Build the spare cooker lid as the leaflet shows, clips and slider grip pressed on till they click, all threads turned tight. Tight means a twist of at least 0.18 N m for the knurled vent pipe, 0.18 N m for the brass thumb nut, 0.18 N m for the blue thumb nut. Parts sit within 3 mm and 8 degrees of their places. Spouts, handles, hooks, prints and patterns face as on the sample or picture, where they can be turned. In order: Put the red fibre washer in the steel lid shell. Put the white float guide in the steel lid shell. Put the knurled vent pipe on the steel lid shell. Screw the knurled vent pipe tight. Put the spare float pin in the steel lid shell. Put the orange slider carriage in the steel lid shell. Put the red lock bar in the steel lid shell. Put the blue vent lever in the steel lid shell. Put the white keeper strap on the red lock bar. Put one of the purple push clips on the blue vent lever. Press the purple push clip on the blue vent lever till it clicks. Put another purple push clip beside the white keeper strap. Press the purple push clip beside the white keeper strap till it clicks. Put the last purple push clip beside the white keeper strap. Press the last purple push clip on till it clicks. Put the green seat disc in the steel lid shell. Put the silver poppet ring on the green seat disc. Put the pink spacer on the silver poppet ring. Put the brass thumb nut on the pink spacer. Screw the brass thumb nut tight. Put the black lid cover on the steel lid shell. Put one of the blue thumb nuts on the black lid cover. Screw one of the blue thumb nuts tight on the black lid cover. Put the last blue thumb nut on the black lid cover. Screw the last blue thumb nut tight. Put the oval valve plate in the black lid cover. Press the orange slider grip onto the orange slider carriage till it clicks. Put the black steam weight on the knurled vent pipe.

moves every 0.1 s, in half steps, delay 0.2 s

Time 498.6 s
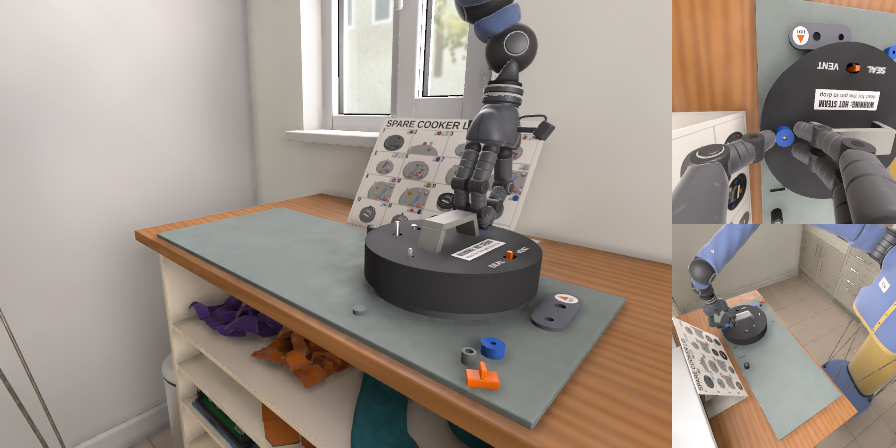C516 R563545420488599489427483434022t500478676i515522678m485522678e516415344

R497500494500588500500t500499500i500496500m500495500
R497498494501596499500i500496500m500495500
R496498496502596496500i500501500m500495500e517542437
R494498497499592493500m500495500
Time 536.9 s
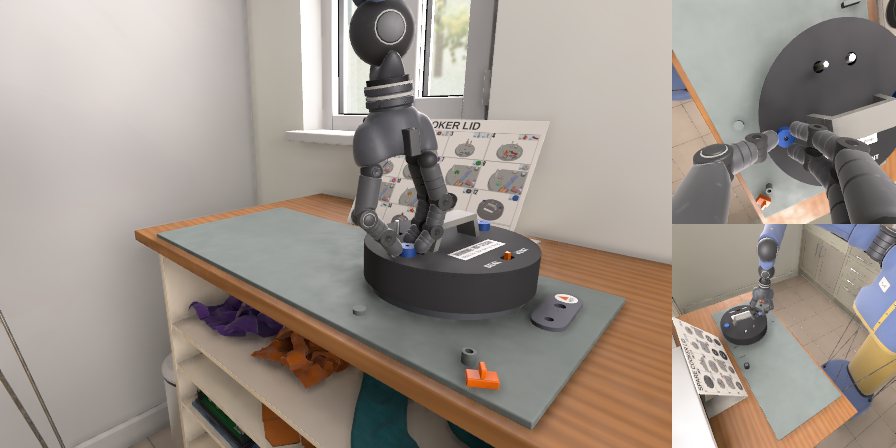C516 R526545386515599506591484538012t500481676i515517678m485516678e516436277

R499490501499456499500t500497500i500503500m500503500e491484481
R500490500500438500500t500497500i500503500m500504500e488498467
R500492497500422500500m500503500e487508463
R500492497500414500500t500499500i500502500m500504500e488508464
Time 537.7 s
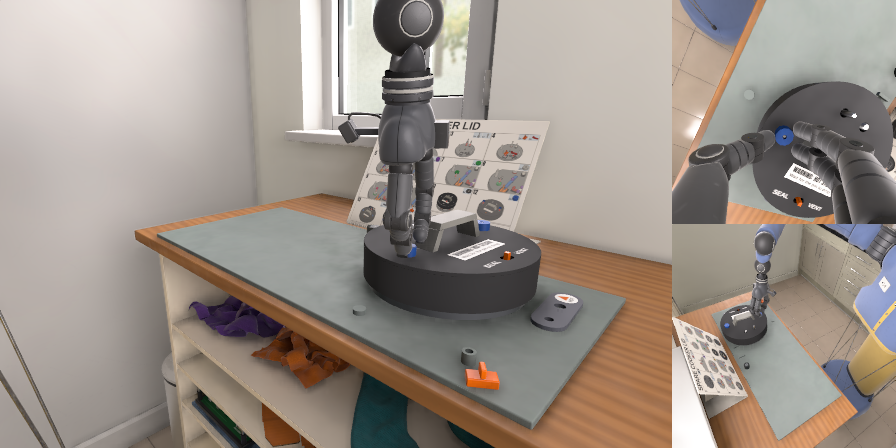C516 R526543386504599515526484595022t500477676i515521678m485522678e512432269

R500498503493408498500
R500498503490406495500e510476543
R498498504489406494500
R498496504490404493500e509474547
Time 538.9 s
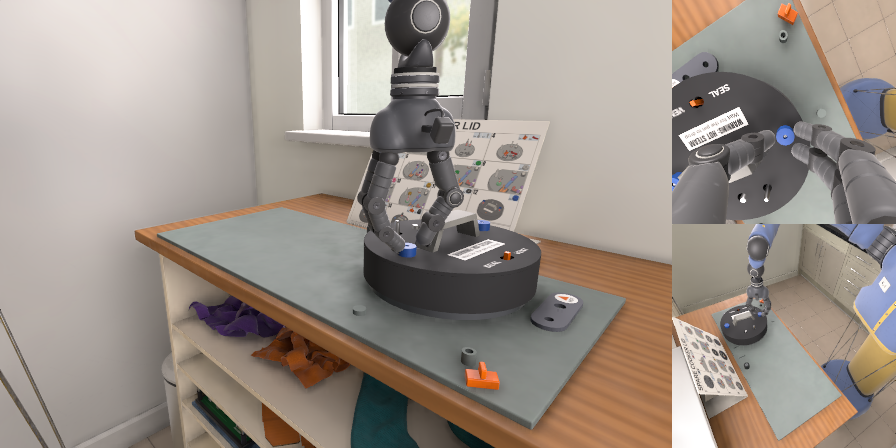C516 R527543387500600500404500471022t500477676i515522678m485522678e514418287

R496498501500406500500
R494498503500406500500
R496496504500404500500e497488506
R496496504497404500500
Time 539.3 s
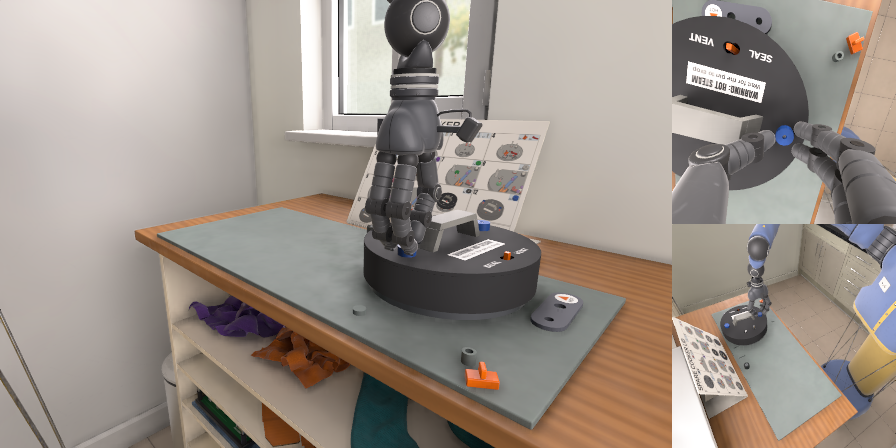C516 R527543387500600500445500416022t500477676i515522678m485522678e514417287

R496496501494402500500
R496498501492400497500e499476531
R494496503490398495500
R493498501490398495500
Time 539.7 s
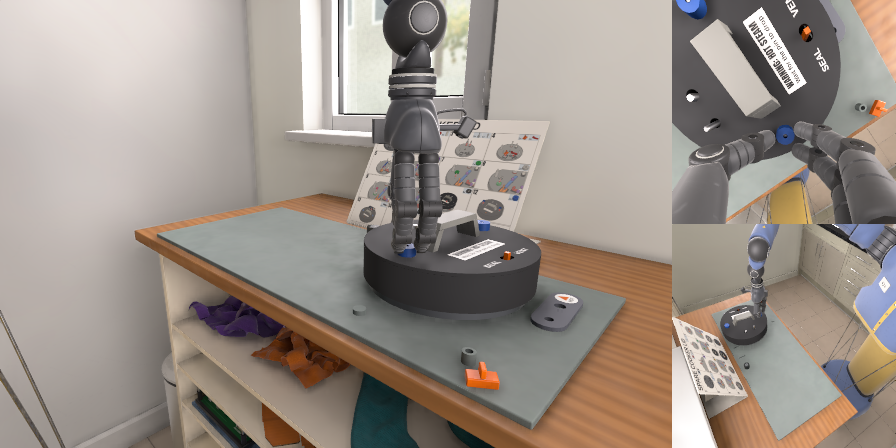C516 R526543387500600498515498401022t500477676i515522678m485522678e514413290

R492502500492398494500e494476525
R494502500492398491500
R493502498493400490500
R494506497497408491500
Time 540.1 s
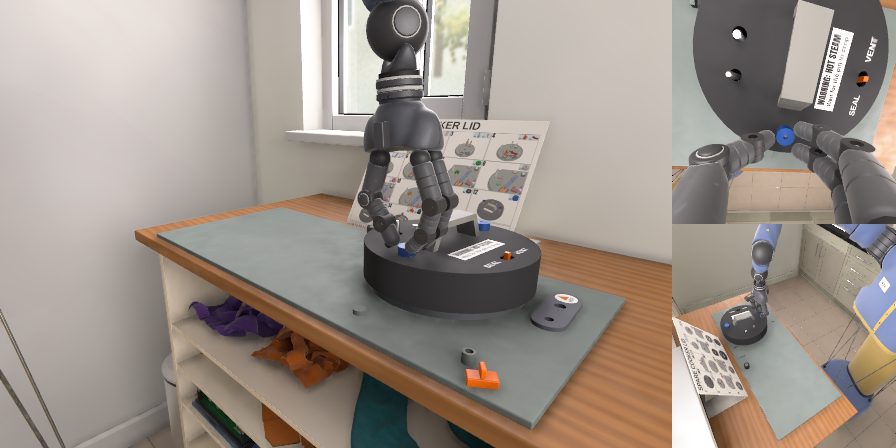C516 R526544387508600494579490440022t500477676i515522678m485522678e513406297

R497502497499442496500
R497498500e499498493
hold
hold
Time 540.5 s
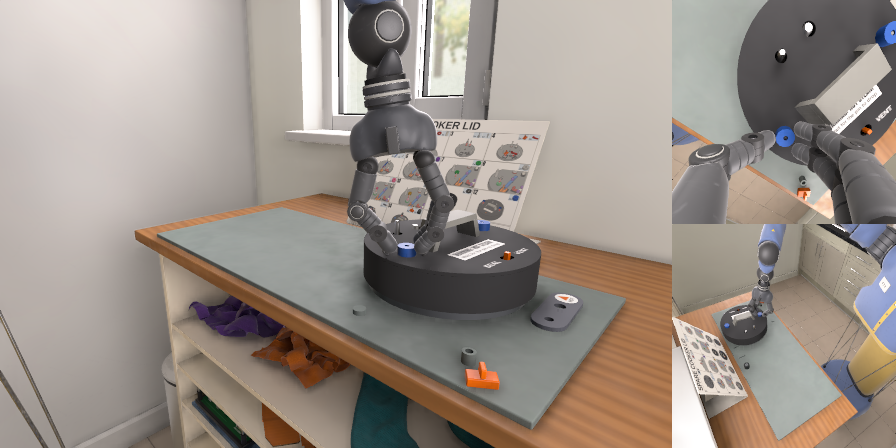C516 R526545387515599498598485490022t500477676i515522678m485522678e511404296

R497498503501524501500t500503501i500495500m500495500e513540488
R499498501501550504500t500504501i500494500
R501500501503576506500t500505500m500495500
R503498503504594507500t500505500i500494500m500501500
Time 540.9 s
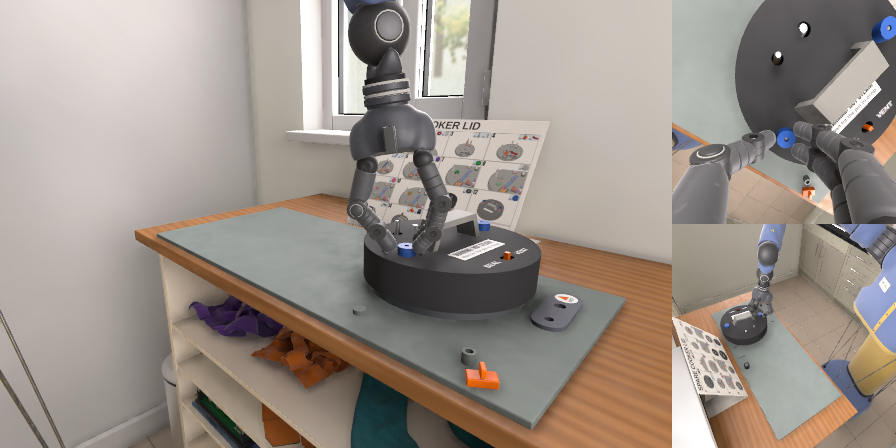C516 R525545387514599497597486478019t500478677i515520678m485520678e512406295

R501498504507602507500t500503498i500498499m500498499
R501498501507604507500t500506497i500496498m500495498
R501500499508602506500t500510496i500494497m500492498e506534472
R501498499511600503500t500511496i500493497m500493498
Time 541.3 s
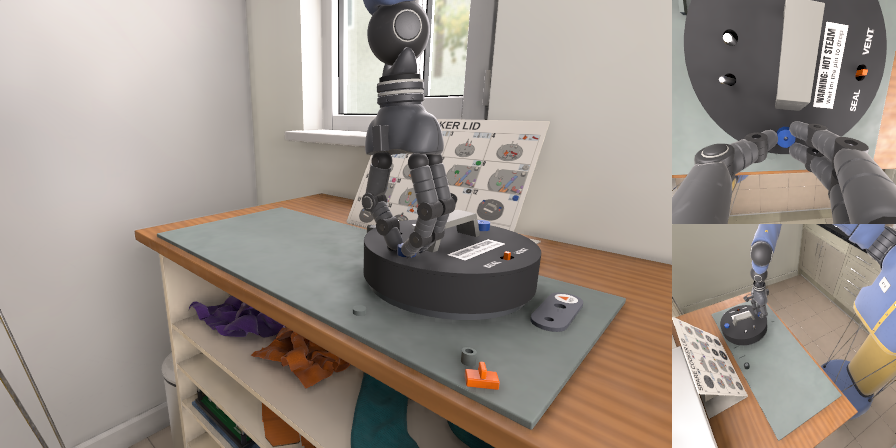C516 R526545387505600494560493420015t500480677i515517679m485518678e515412295

R499498499508598500500e501526466
R499498499506594500500
R499498501504590499500e500514483
R497498500503590500500e499504490
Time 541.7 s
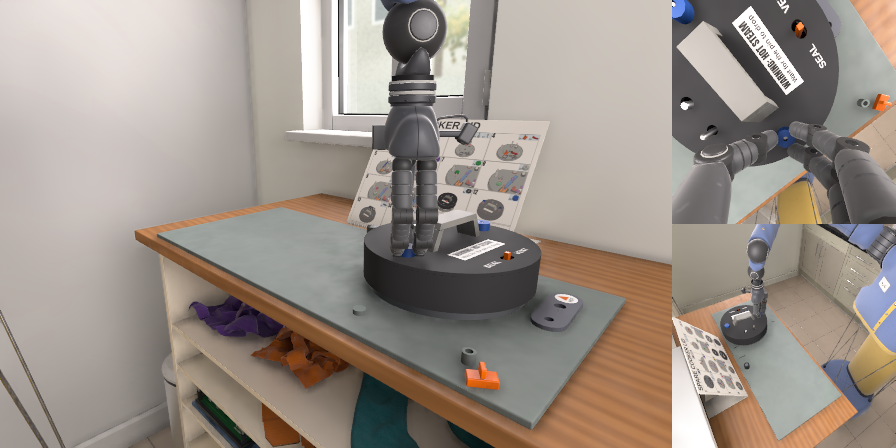C516 R527545387500600499490499400013t500481677i515516677m485516678e515418289

R497496500501592499500
R497498500500594500500
R497498500500594500500e503518494
R497498500500596500500
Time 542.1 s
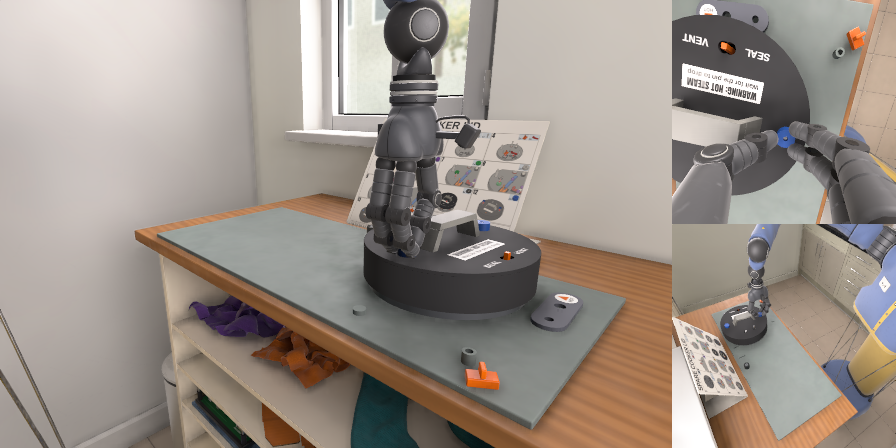C516 R527545387501600500429501429013t500481677i515516677m485516678e515420287

R497498500500596500500e503516494
R497498497500598503500
R497498497500600506500
R497498497503600509500e501526480
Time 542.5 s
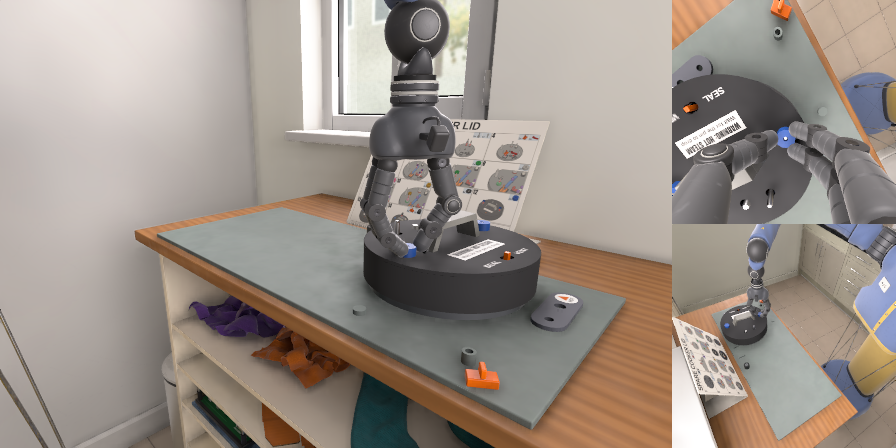C516 R527545387500600500400500494013t500481677i515516677m485516678e516423286

R497498497505600509500
R496498498507600507500
R494496497507598507500e493530457
R494496497508596506500
